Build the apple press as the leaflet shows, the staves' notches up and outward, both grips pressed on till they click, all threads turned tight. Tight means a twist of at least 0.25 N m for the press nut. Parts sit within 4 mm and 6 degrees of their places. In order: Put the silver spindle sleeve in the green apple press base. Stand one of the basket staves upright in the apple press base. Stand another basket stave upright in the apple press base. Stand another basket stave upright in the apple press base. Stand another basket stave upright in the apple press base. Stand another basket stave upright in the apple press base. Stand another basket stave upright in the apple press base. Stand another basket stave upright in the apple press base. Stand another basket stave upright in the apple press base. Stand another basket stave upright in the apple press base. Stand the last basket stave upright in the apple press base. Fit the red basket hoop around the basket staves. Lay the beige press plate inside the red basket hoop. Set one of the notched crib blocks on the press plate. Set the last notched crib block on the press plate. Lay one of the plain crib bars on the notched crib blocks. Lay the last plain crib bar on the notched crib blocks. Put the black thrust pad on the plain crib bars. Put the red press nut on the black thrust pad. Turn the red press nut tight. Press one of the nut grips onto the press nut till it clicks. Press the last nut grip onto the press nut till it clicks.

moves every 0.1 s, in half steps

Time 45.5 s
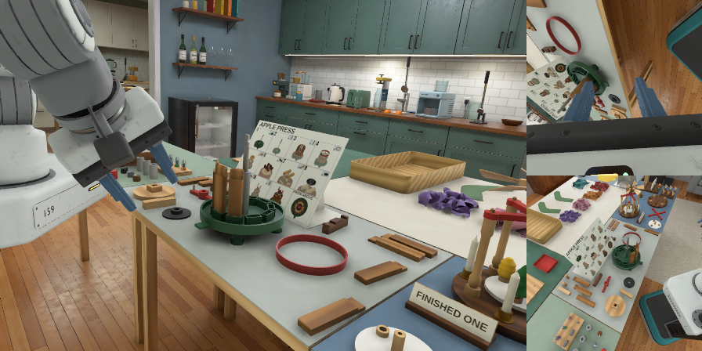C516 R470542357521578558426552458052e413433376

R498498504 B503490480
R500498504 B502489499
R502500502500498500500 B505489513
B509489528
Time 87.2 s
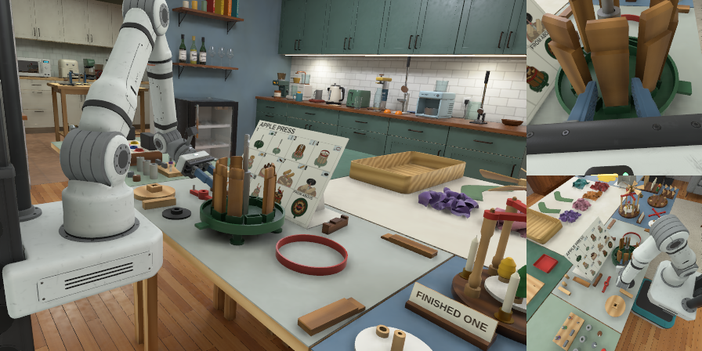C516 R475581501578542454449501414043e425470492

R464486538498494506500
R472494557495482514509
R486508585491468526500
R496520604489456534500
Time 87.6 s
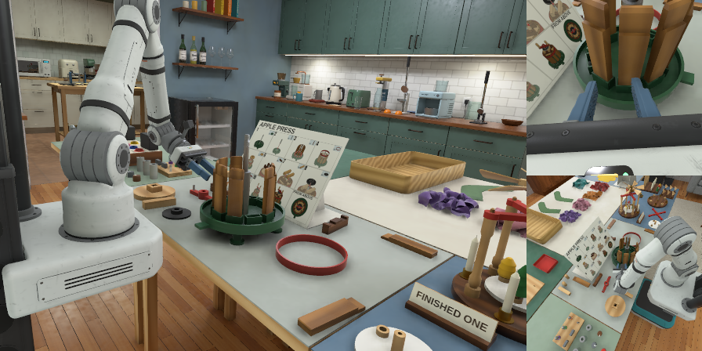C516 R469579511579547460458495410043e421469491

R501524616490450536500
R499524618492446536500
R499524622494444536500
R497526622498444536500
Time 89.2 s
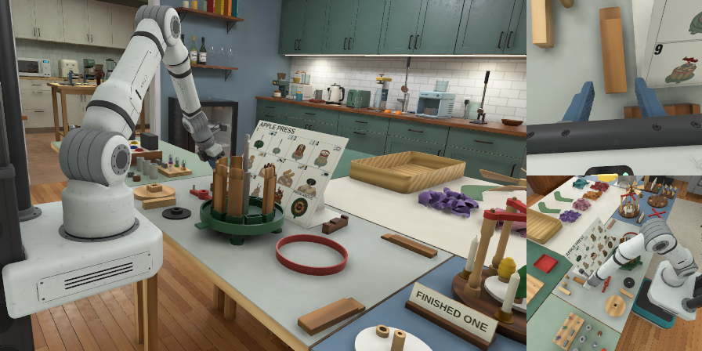C516 R467595581538586534567500425052e432476499

R502510502
R506524504500500502500
R508538506
R510546508
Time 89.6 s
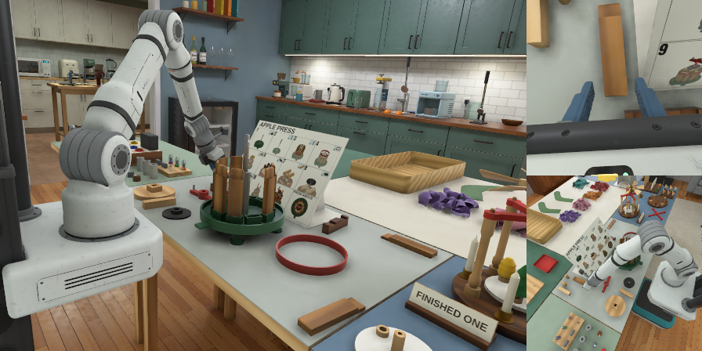C516 R468600582537586534567500425052e433479502

R510546508
R508538508
R506526504502498500500
hold
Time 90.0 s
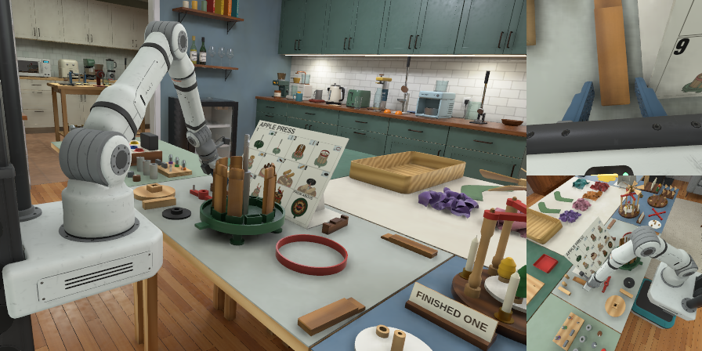C516 R470608583537586535567501426052e435485506

R500502500500500500500
hold
R500500500500500500473
hold
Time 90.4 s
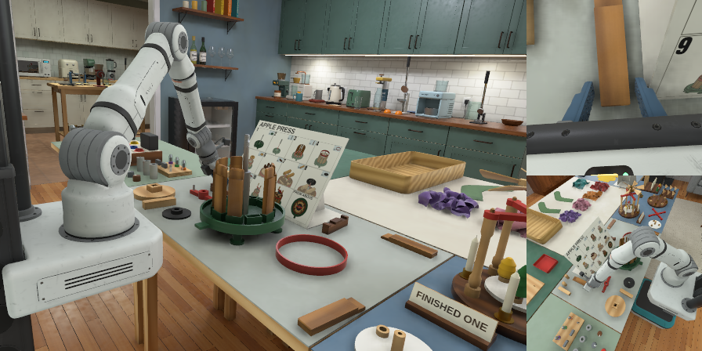C516 R470608583537586535567501426052e435485506

hold
hold
hold
hold
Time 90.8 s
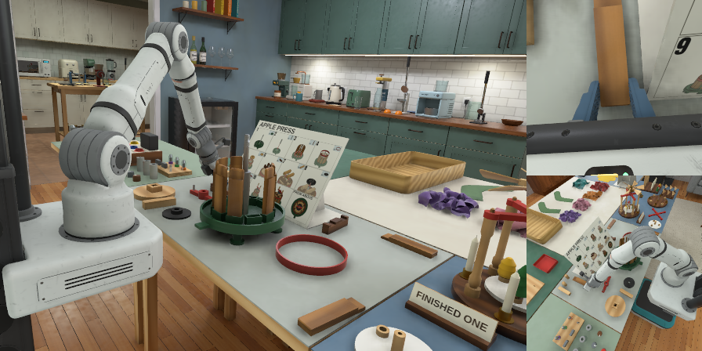C516 R470608583537586535567501426035e435485506

R500488500
R500470500
R488454502502498500500
R468442509506496498500
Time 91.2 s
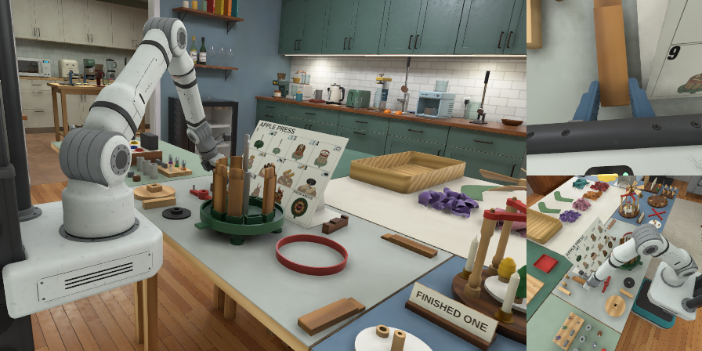C516 R469603583537586535568501426035e434482504

R442450500506496498500
R417474481502498498500
R406496462498502498500
R406508452494506500500
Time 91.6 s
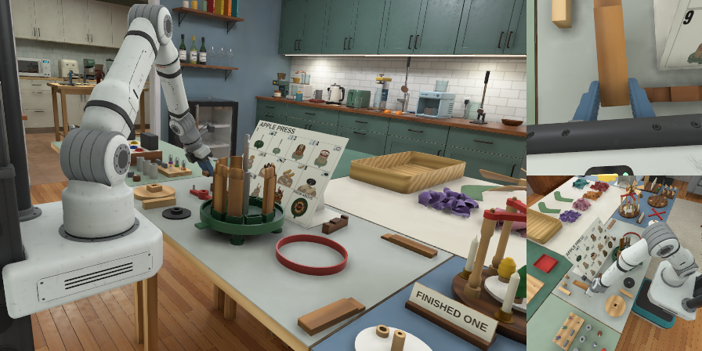C516 R454597580538585537568501427035e425475499

R418516453494506502500
R441524466
R465532481498502502500
R486536493
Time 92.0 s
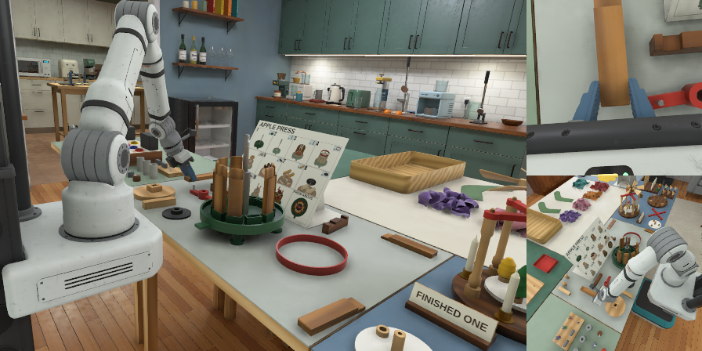C516 R440601573538586534566500425035e418475499

R496530498
hold
R500502500
hold
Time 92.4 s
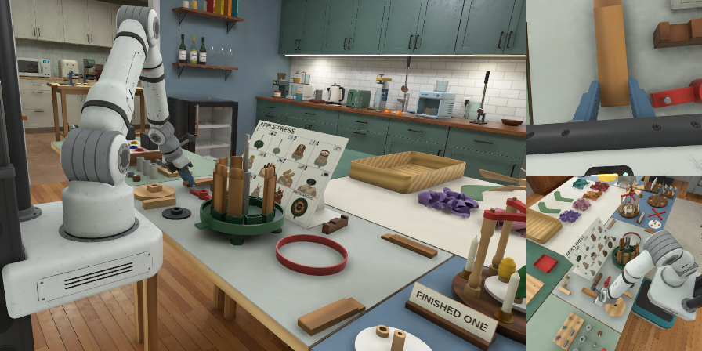C516 R439605573538586534566500425035e417477501

hold
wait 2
R502500500
R502502500502500500500
R500504500
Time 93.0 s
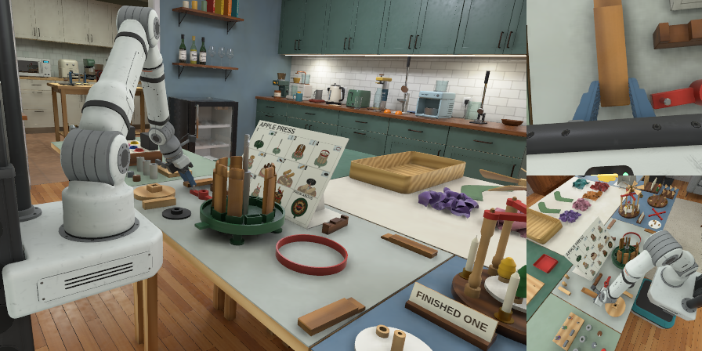C516 R440606573538586534566501425035e418477501

R500508500
R500508500
R500508500
R500508498
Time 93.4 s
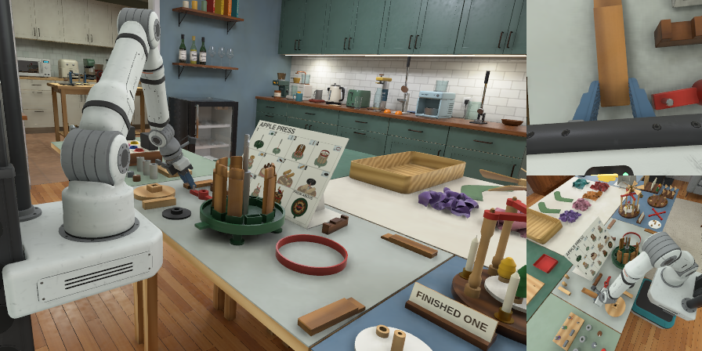C516 R440608573538586534566501425035e418478502

R500508500
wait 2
R500500500
hold
R500500500500500500510
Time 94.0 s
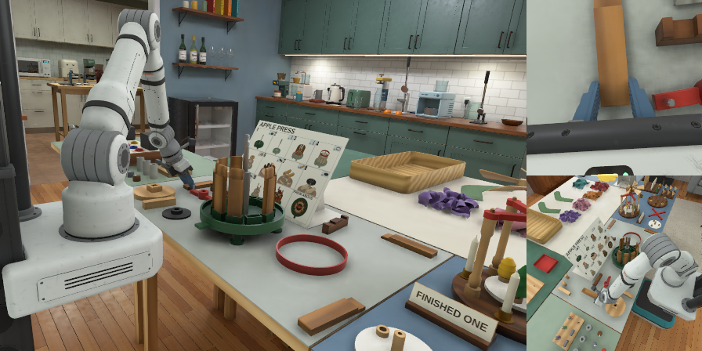C516 R440609573538586534566501425035e418479503

R500500500500500500508
hold
hold
R498498498
R492482492
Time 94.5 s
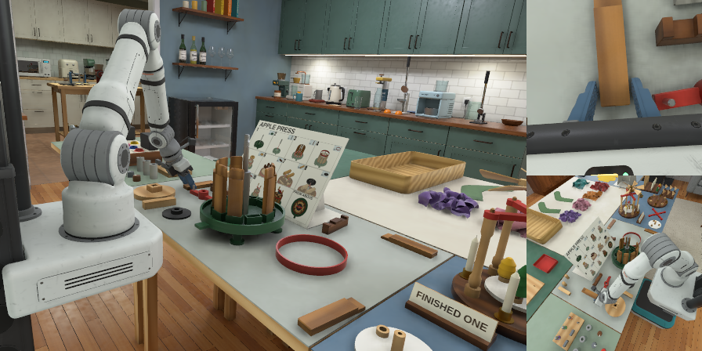C516 R440608573538586534566501425043e417479503

R485466487
R483456483498498498500
R485458487494492496500
R494470496486480495500
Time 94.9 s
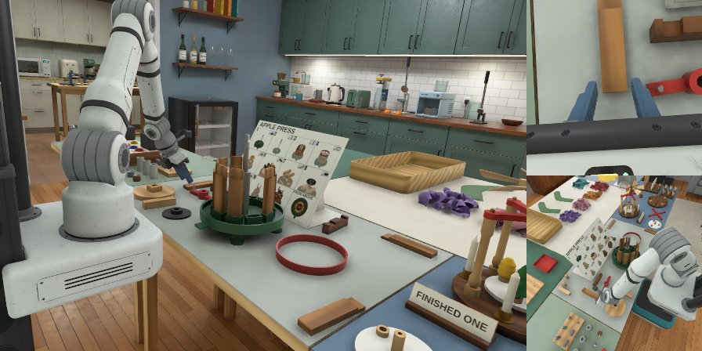C516 R436600570538586534568499427043e416473497

R502486506476466493500
R509494514470456491500
R509498514468450491500
R509498516468446493500
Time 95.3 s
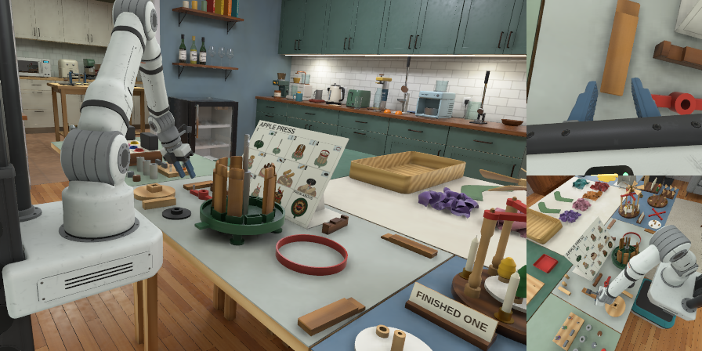C516 R438598572534590526586482452043e417473497

R509498518468444497509
R509498516468442499500
R507498516468440503500
R507498516470438507500
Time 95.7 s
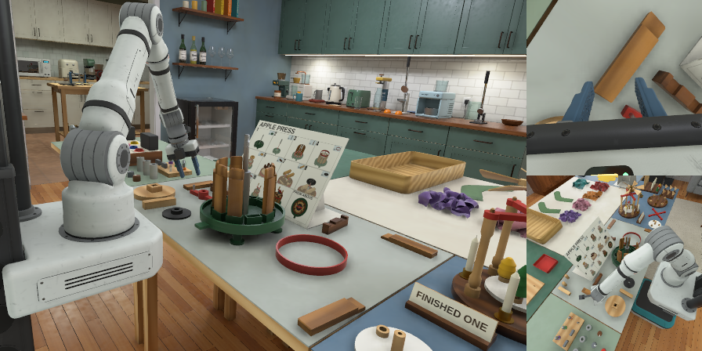C516 R439598575526595517597475496052e421476500

R509500514470436509500
R508500512471434513500
R508498512473434517500
R508496512475432523500
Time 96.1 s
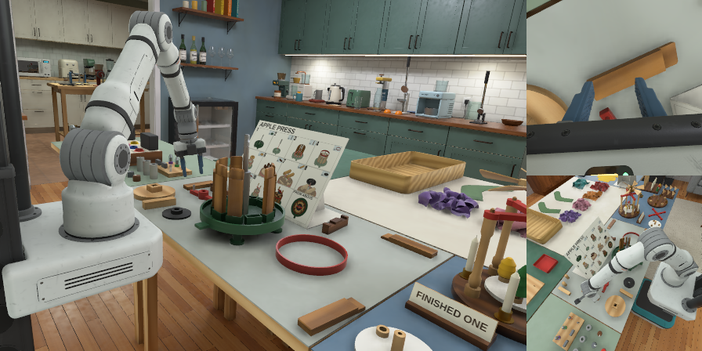C516 R441598578511599505588488545052e426480504

R508496512475428527500
R510496512479426531500
R511496514484424537500
R511494514488424541500
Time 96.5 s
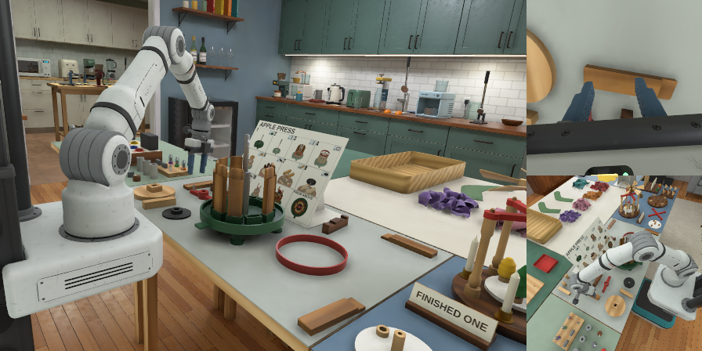C516 R443597580490599489552515584052e433489510

R513496513492422542500
R514496511496422546500
R518494509500424548500
R520494505506426550500
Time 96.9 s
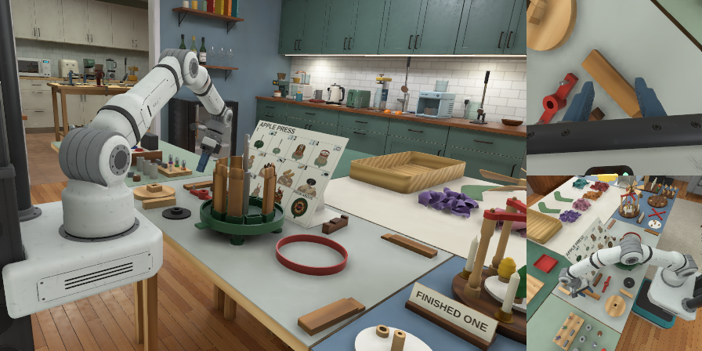C516 R446596583469591473491526596052e442503518

R520494501510430552500
R518494497510440548500
R516498495510450540500
R512500494509464530500
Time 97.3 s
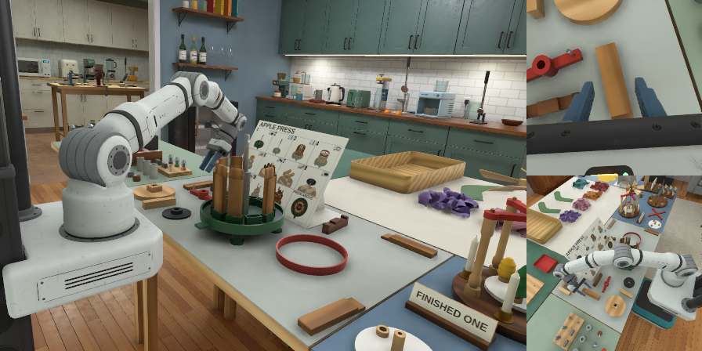C516 R450595583455580461443508582052e448518522

R508502496507476520500
R504502498502488510500
hold
hold
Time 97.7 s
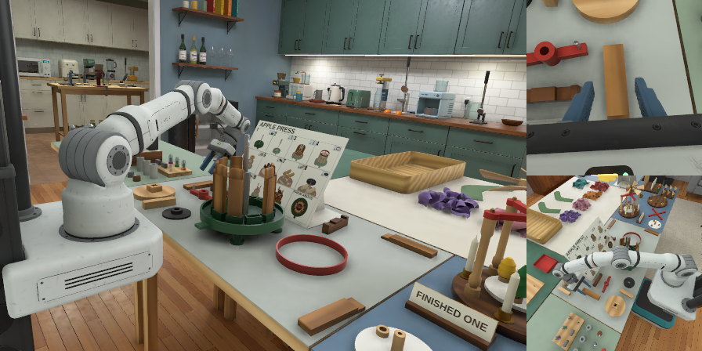C516 R452595582452577458434500575052e450522523

hold
R494514496
R490532492
R488544489
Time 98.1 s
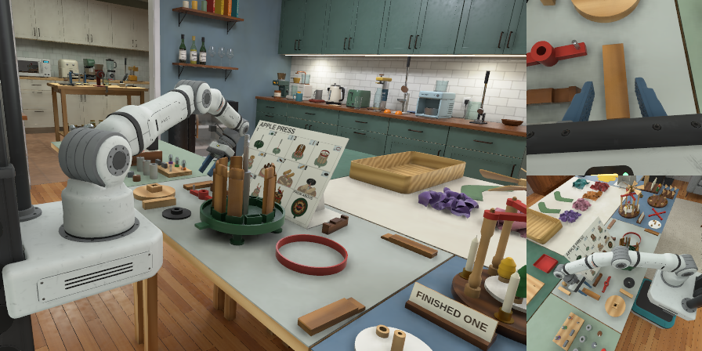C516 R451598581452577458434500575052e450522523

R486546489
R488540491
R490532492502500500473
R496518494
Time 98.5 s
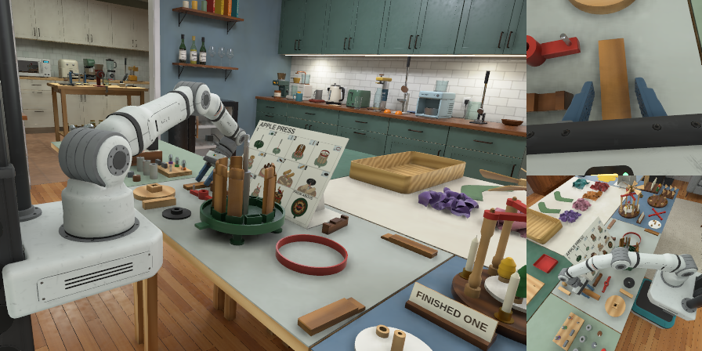C516 R448607579452577458434500575052e449523524

R498506498500500500500
R500500500
hold
hold
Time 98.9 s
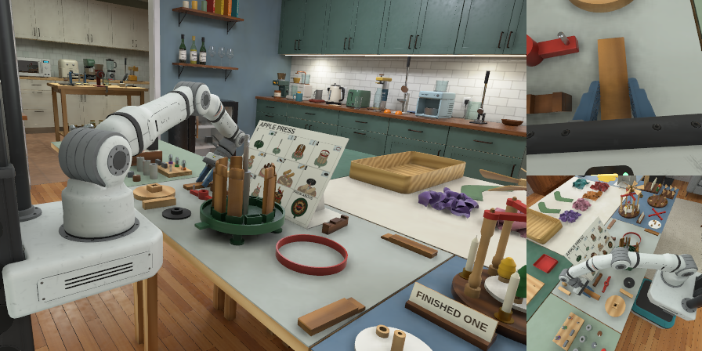C516 R448608579452577458434500575035e449523524

R500496500
R500482500
R500464498498500498500
R503446488493502486500
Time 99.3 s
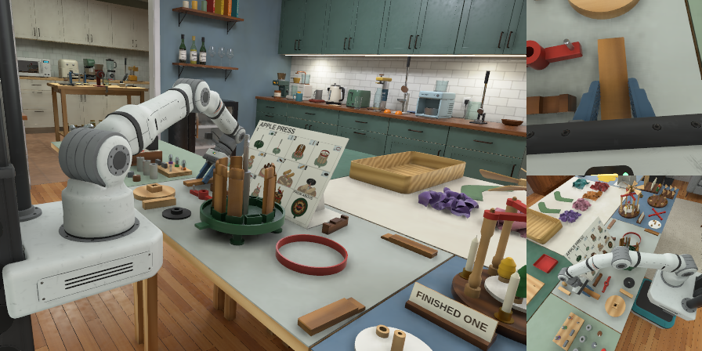C516 R448603579453577457434502575035e448521523

R509436476485506471500
R520436463476514449500
R532444451471522433500
R544450448473528425500
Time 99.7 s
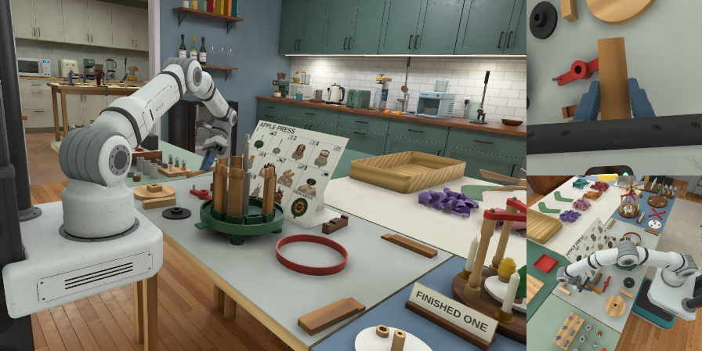C516 R453590570479583448453538579035e443507519

R554452448477532423500
R562458451483538427500
R568462451489542428500
R574468449491548434500
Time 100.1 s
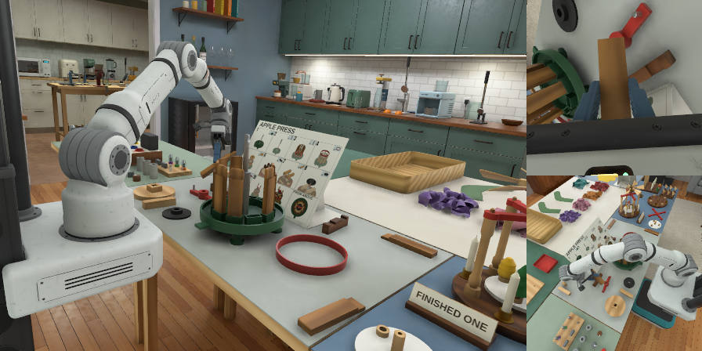C516 R467582559506580441504559580035e440496514

R574474447493554440500
R574478443496558444500
R574478439496560446500
R569480433496562450500
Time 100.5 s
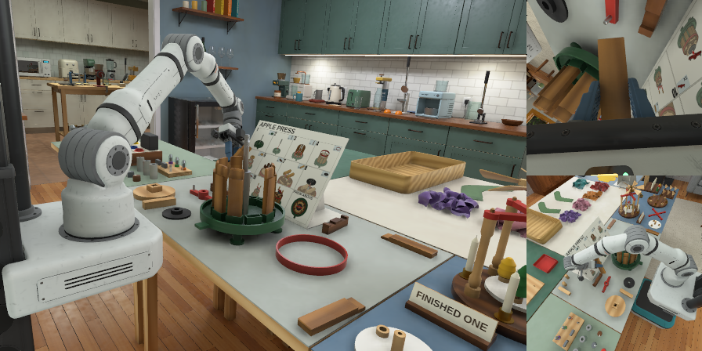C516 R482577547510575434560548564035e446491509

R563482427496562454500
R555480420494564456500
R549480416492564458500
R540478412490564460500
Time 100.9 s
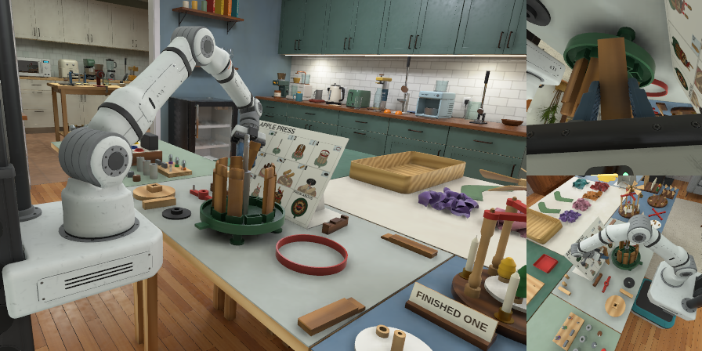C516 R494573529500570429594525525035e454487501

R532478409488562462500
R522478415489556468500
R513484427489548474500
R506496448491534480500
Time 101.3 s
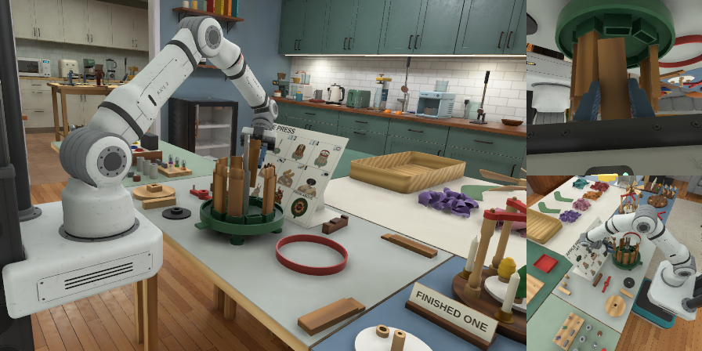C516 R498569514487566426599506488035e460482492

R505510466493522486500
R501524484
R500530494
R500520500500500500500
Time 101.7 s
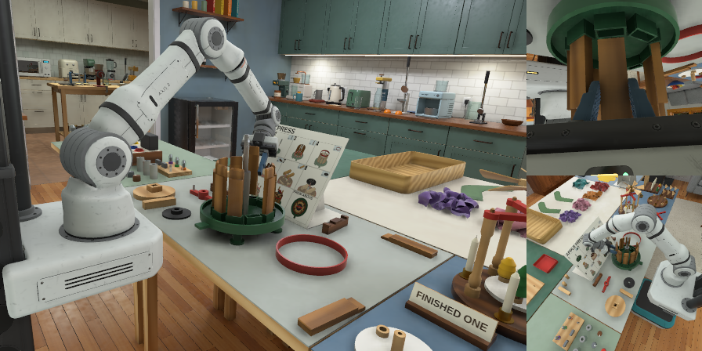C516 R499574509484565426598499478035e462483491

hold
hold
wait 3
R500502502
R500506502
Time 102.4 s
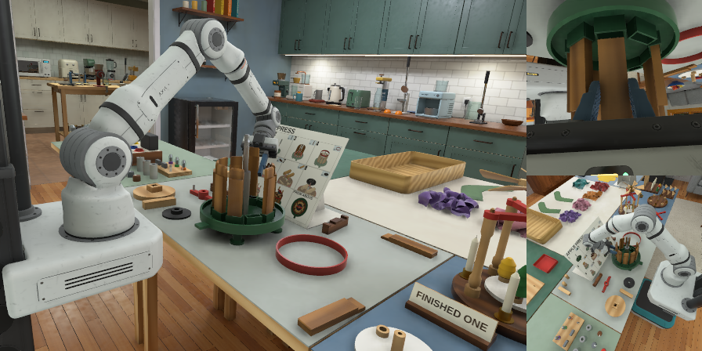C516 R499575509484565426598499478035e462483492

R500508500
R498508500
R498510500
R500510500
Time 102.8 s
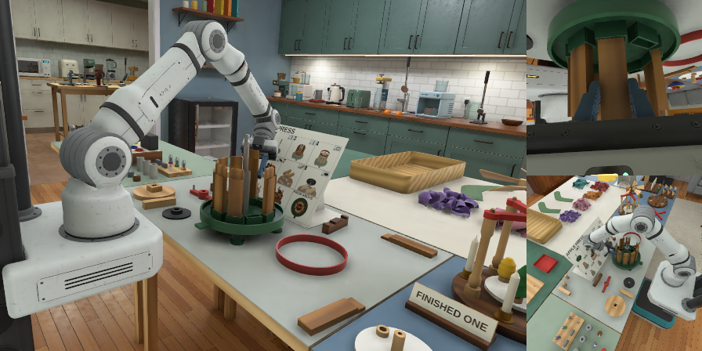C516 R499577510484565426598499478035e463484493

R500510500
R500508498
R500510500
R500510500
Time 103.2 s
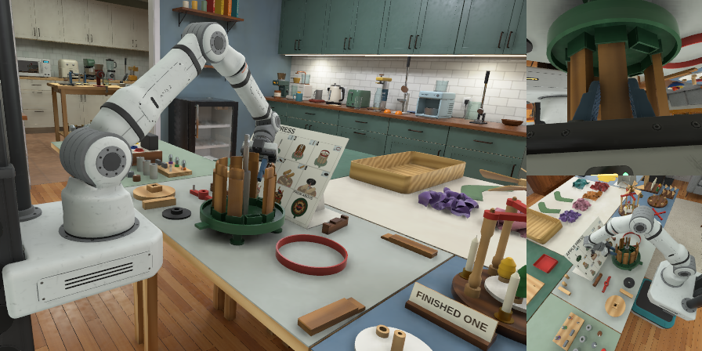C516 R499579509484565426598499478035e463485493

R500510500
R500508500
R500508500
R500508500
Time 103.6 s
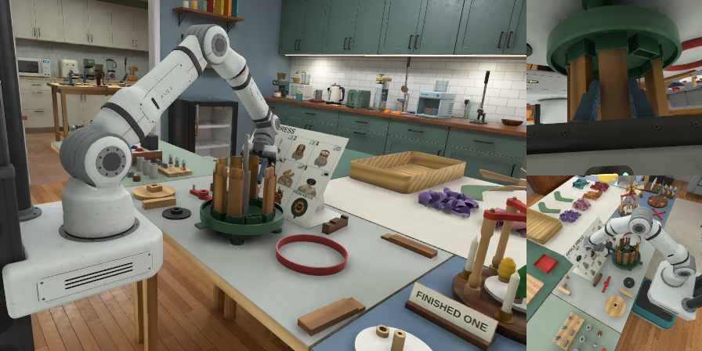C516 R499581510484565426598499478035e464486494

R500508500
R500506500
hold
hold
R500500500500500500510
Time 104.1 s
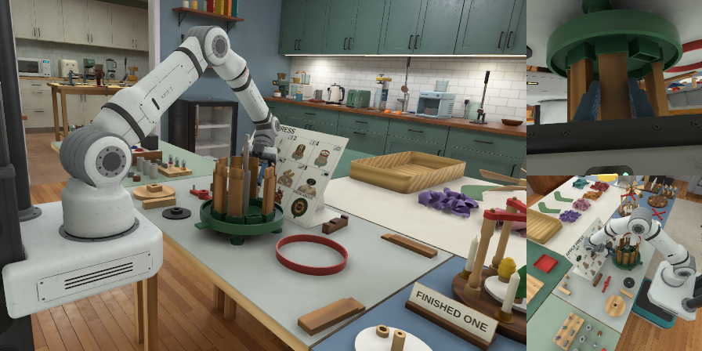C516 R499582510484565426598499478035e464487494

R500500500500500500508
hold
hold
R500494506
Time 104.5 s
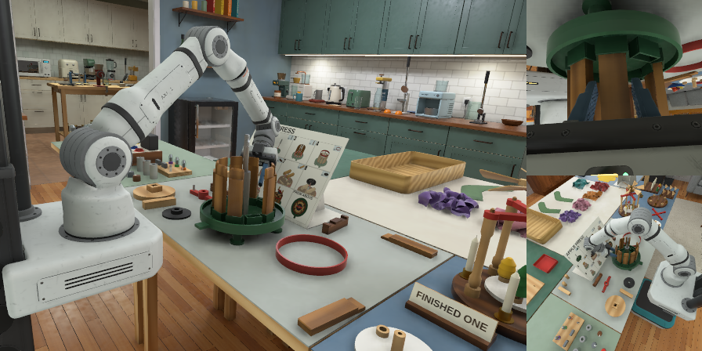C516 R499582510484565426598499478043e464487495

R503482520
R511472530502504496500
R519470531503510488500
R531474519505522474509
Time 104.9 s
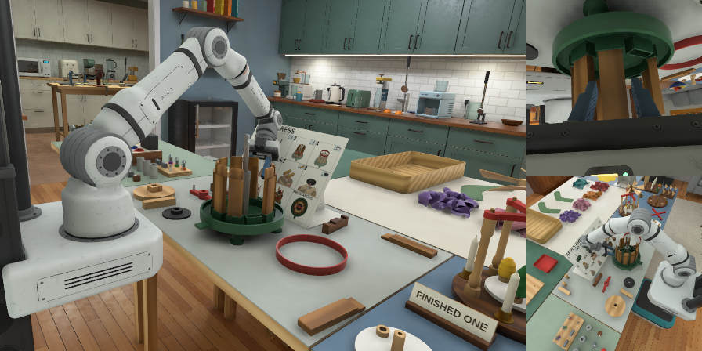C516 R501577515484566427597496475043e464487495

R546484502506538456500
R557492484508552444500
R561496471507558438500
R560498459505562438500
